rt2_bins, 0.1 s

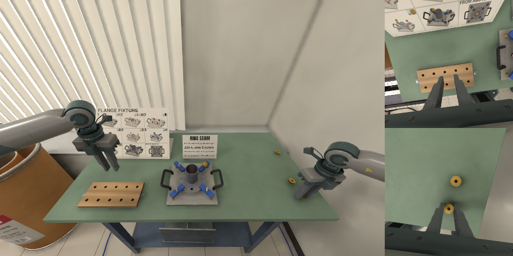R 431 -488 174, 0 0 -100, 2 -100 0, 26. L 485 341 296, 0 0 -100, 0 -100 0, 29. Base. Head 0 35. Camera 142 -1 748, 81 0 -58, 0 -100 0

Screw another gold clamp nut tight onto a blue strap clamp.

0 128 130 140 128 128 137 255 128 128 128 128 128 128 198 128 128 128 128 128
